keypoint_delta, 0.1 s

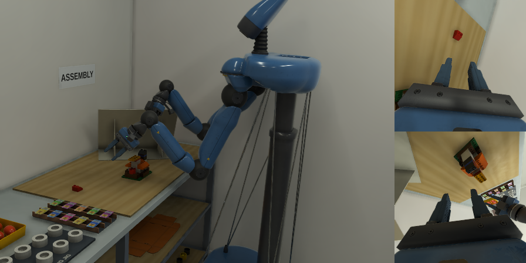R -228 463 1885, -40 81 -42, 64 -9 -77, 46. L -339 529 1604, -71 70 -9, -70 -69 19, 38. Base. Camera 690, 1 25 97, 100 -6 0

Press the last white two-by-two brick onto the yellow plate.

R513474532489496516462485501 L463479491511514484516511514 B500500500
